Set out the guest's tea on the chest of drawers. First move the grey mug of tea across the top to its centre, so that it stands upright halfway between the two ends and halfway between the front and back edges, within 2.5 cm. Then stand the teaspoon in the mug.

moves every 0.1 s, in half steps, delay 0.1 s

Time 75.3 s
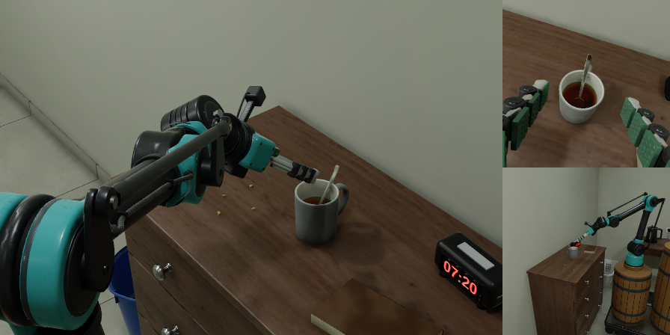C536 R508696527555565552569500427080

R489474491
R494486495
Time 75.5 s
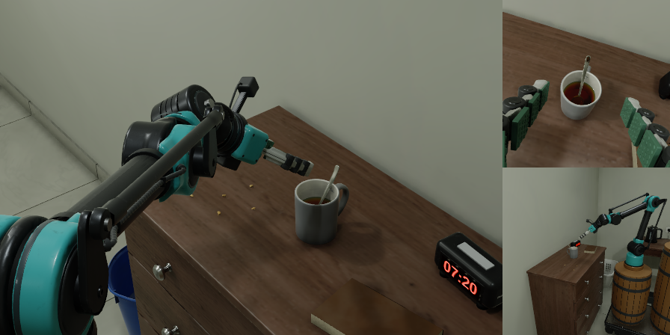C536 R506692526555565553569500427079

hold
R500498500
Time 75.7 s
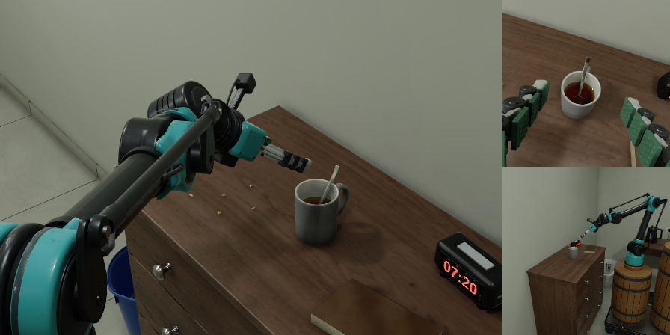C536 R506691525555564553569500427079

hold
hold
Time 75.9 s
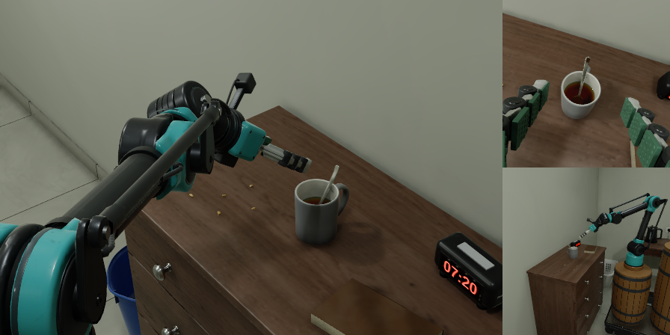C536 R506691526556564553569500427079

hold
hold
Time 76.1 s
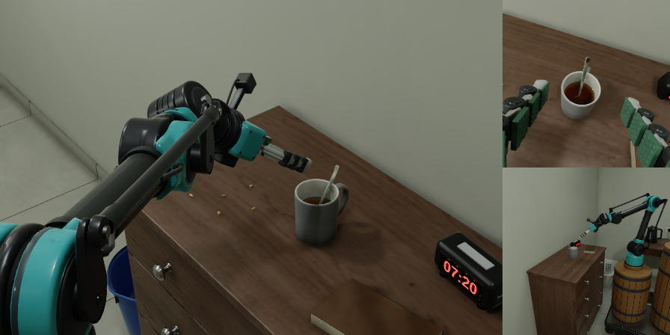C536 R506691526556564553569500427080

hold
hold
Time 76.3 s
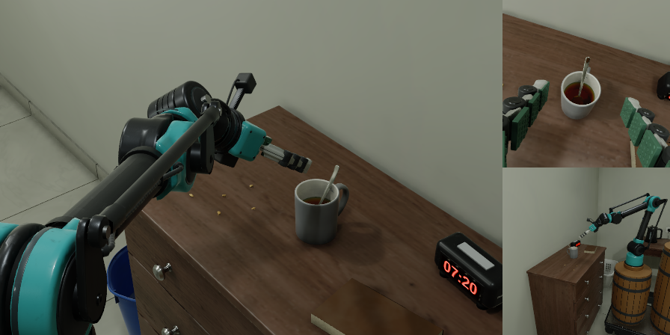C536 R506691526556564553569500427080

hold
hold
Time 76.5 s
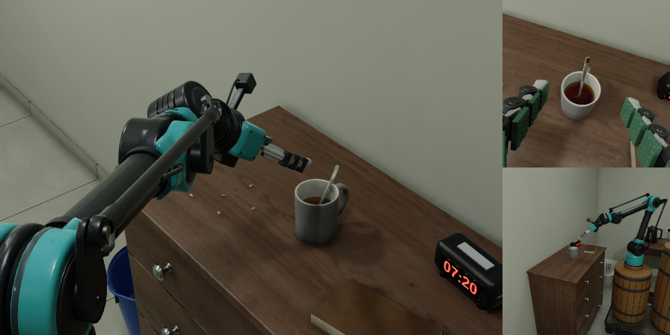C536 R506691526556564553569500427080

hold
hold
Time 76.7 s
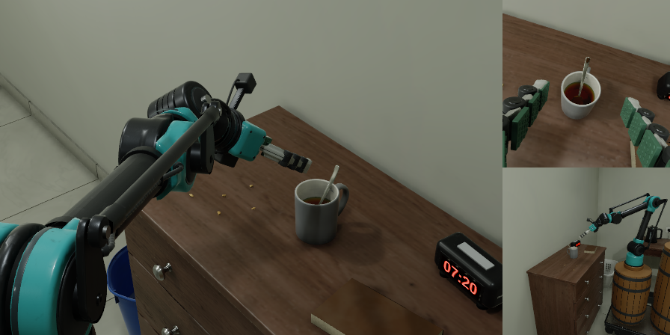C536 R506691526556564553569500427080

hold
hold
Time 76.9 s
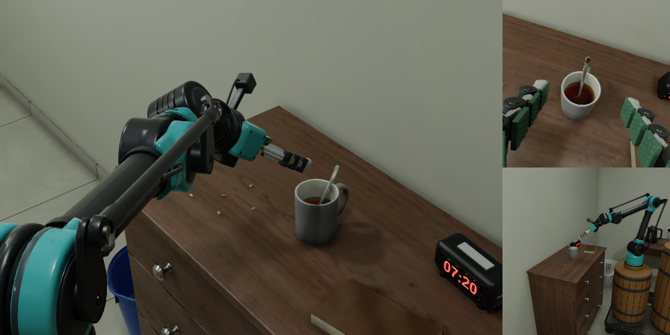C536 R506691526556564553569500427080

hold
hold
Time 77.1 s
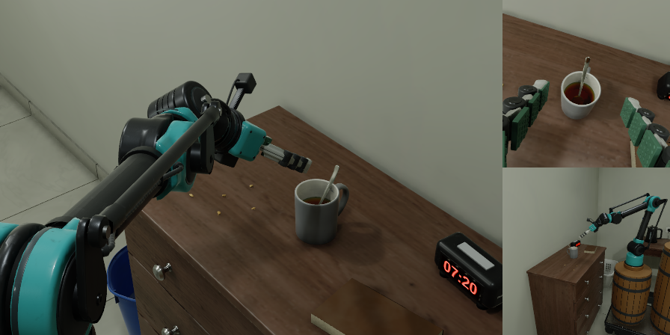C536 R506691526556564553569500427080

hold
hold
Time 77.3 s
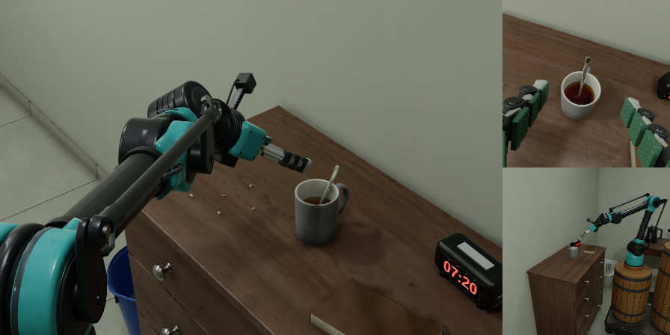C536 R506691526556564553569500427080

done
